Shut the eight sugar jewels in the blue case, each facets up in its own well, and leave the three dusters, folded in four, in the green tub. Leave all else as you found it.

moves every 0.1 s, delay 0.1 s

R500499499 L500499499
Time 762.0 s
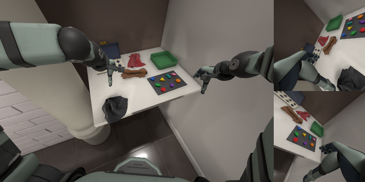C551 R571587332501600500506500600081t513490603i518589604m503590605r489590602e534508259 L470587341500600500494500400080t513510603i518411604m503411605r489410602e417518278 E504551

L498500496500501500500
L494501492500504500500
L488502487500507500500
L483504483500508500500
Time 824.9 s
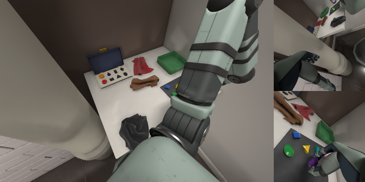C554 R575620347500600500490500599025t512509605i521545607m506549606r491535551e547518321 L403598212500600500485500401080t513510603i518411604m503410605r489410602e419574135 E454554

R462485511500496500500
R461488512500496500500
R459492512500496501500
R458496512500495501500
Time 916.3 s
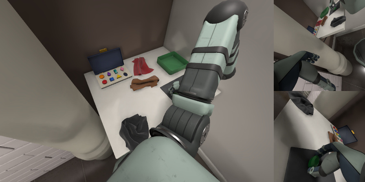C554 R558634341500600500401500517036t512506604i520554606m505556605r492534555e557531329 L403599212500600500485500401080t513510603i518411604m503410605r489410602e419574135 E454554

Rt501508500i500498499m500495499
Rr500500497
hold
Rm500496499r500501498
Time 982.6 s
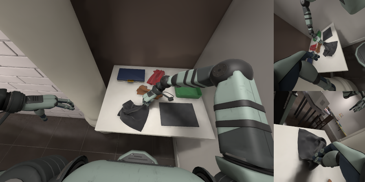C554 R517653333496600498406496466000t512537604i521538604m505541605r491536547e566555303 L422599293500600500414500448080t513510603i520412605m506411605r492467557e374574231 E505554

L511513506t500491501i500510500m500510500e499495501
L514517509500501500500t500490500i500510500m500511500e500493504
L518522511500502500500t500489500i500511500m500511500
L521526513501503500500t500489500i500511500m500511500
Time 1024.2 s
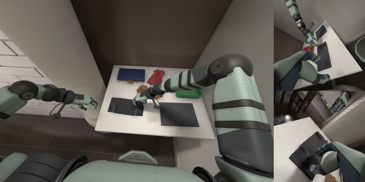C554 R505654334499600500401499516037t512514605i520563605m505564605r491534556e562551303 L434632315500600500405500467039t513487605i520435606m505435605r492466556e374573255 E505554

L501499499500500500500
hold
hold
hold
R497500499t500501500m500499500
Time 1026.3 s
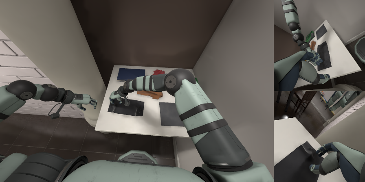C554 R464657340500600500401500513035t512515605i520563605m505563605r491534556e533565303 L434631315500600500406500466039t513487605i520435606m505435605r492466556e374573254 E505554

R496505500500499500500
R498502499
hold
R501499499
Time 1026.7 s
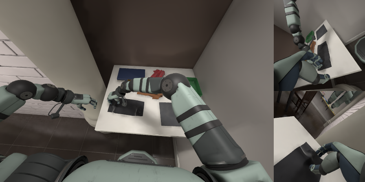C554 R461660340500600500401500512035t512515605i520563605m505563605r491534556e531570303 L434631315500600500406500467039t513487605i520435606m505435605r492466556e374573254 E505554

hold
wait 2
R500502499
R500505499
R500507498
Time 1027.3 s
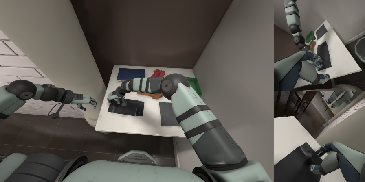C554 R461660340500600500401500513035t512515605i520563605m505563605r491534556e531570303 L434631315500600500406500466039t513487605i520435606m505435605r492466556e374573254 E505554

R500507498
R500506498
R501505499
R501503499
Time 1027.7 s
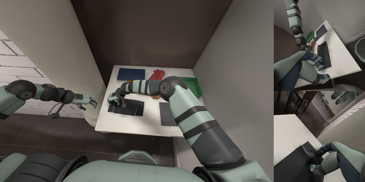C554 R461663340500600500401500513035t512515605i520563605m505563605r491534556e530573303 L434631315500600500406500466039t513487605i520435606m505435605r492466556e374573254 E505554

hold
hold
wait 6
R501501499
R501502499
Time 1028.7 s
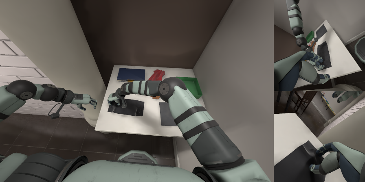C554 R461664340500600500401500513035t512515605i520563605m505563605r491534556e530574303 L434631315500600500406500466039t513487605i520435606m505435605r492466556e374573254 E505554

R501503498
R501503498
R501503498
hold
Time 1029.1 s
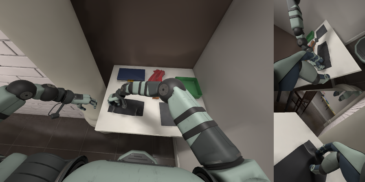C554 R461665340500600500401500513035t512515605i520563605m505563605r491534556e530575303 L434631315500600500406500466039t513487605i520435606m505435605r492466556e374573254 E505554

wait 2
Rt501501500 L500499499
Ri499501500
Rt501502500
Rm501501501
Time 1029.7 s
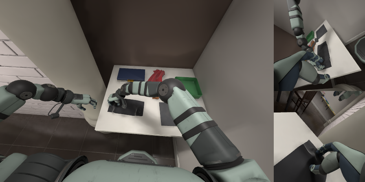C554 R460665341500600500401500512035t512515605i520563605m505563605r491534556e529575303 L434631315500600500406500466039t513487605i520435606m505435605r492466556e374573254 E505554

hold
Rt500504500i500497500m500497500
Rt500506500i501495500m500495500
Rm500495500
Rt500505500i500495500m500495500
Rt500505500i500495500m500495500
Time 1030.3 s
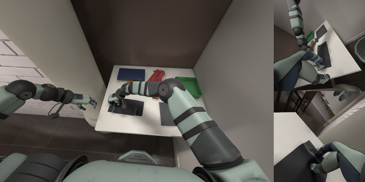C554 R460665341500600500401500513027t512519605i520559605m505558605r491534556e529575303 L434631315500600500406500466039t513487605i520435606m505435605r492466556e374573254 E505554

Rt500505500i500495500m500495500
Rt500506500i500495500m500495500
Rt500506500i500495500m500495500
Rt500506500i500495500m500495500
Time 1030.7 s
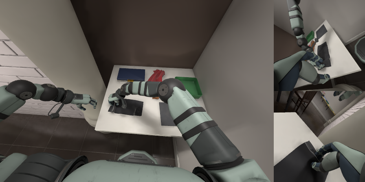C554 R460665341500600500401500513016t512523605i520553605m505552605r491534556e529575303 L434631315500600500406500466039t513487605i520435606m505435605r492466556e374573254 E505554

Rt501506500i500495500m500495500
R502502499t501507500i500495500m500495500
Rt501507500i500494500m500495500
Rt500508499i500494500m500494500
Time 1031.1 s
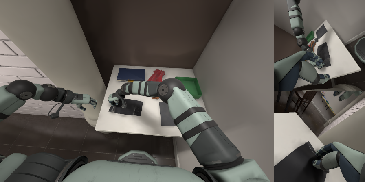C554 R460665341500600500401500512006t512529605i520547606m506547606r491534556e529575303 L434631315500600500406500466039t513487605i520435606m505435605r492466556e374573254 E505554

R501503498t500503499i500493499m500494500
Ri499493498m500493499
R502503498t501517494i497493497m499493496r500500499
Rt503530488i496489495m498489493r500500497
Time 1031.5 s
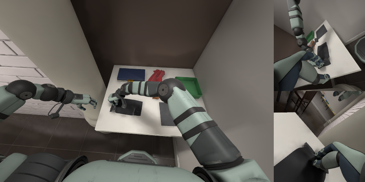C554 R460665341500600500401500512001t512528606i521541605m506542606r491534556e529575303 L434631315500600500406500466039t513487605i520435606m505435605r492466556e374573254 E505554

Rt505539480i495485492m497485489
Rm498485490r500500498
Rt505537481r500500498
Ri495484492r500500498
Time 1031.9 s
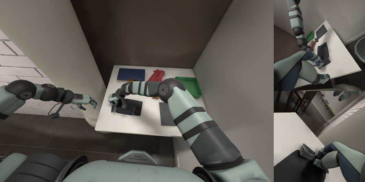C554 R460665341500600500401500512000t511531605i520542605m505543606r492534552e529575303 L434631315500600500406500467039t513487605i520435606m505435605r492466556e374573254 E505554

Rr500500498
Rr500500498
Rr500500498
Rr500501498
R501497499r500501498
R501494499
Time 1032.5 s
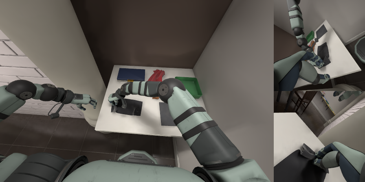C554 R460665341500600500401500512000t511531605i520543606m505543606r491534549e529575303 L434631315500600500406500466039t513487605i520435606m505435605r492466556e374573254 E505554

R503491498r500501499
R505489497e510494503
R506487498r500501499e510492502
R507488499e507492501
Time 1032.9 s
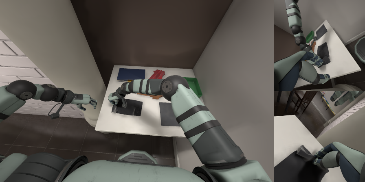C554 R462662340500600500401500513000t511532605i520543606m505544606r491536547e532572303 L434631315500600500406500466039t513487605i520435606m505435605r492466556e375574254 E505554

R507489498e507492501
R507488498e507491501
R507488498e504489500
R507488498
